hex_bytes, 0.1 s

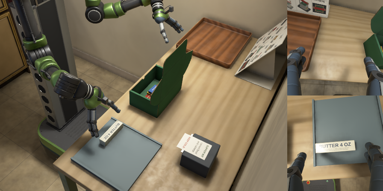R -127 883 737, 39 89 -25, -55 0 -84, 126, tips 0 -75 145, 12 74 147, -12 74 146. L 176 819 1277, 59 66 -46, -55 -9 -83, 126, tips 0 75 145, 12 -74 147, -12 -74 147. Base. Camera 1830, 2 70 71, 100 -3 0

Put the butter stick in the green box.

7FA7FD896800800800000800800800800800800800800800800800800800800800000800800800800800800800800800800800800
